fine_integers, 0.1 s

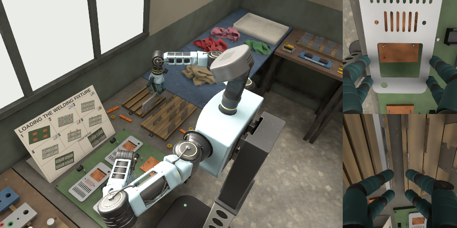R 540 -237 132, -6 7 -100, -100 6 7, 17, tips 19 -17 131, 19 16 132, -19 16 131, -19 -16 131. L 300 288 42, 0 -1 -100, 100 -3 0, 85, tips 19 51 131, 19 -51 132, -19 -51 131, -19 51 131. Base. Camera -126 741 1139, 35 -62 -70, -81 -57 10
54001,-23655,13219,21477,-22875,-1433,1663,1873,-1654,13105,1857,1629,13157,-1857,1631,13145,-1857,-1630,13084,29974,28833,4243,22469,21884,-141,8538,1861,5071,13132,1857,-5088,13167,-1857,-5090,13146,-1857,5069,13138,0,0,0

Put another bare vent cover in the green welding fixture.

54475,-24096,12275,22328,-22166,-66,1681,1873,-1651,13103,1857,1701,13168,-1857,1631,13140,-1857,-1579,13165,29790,29048,2851,22231,22214,-95,7036,1860,2860,13132,1857,-1474,12927,-1857,-1485,12913,-1857,1483,12836,-11,3,-1
